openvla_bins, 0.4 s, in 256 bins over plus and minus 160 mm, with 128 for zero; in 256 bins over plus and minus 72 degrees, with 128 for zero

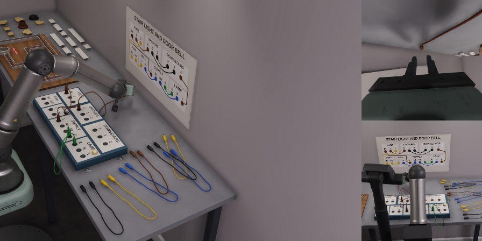R -261 -146 2048, 6 -7 100, -99 -14 5, 26. Base. Camera 1168, 9 -80 -59

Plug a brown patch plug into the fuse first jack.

128 132 163 127 129 129 59 128 128 128
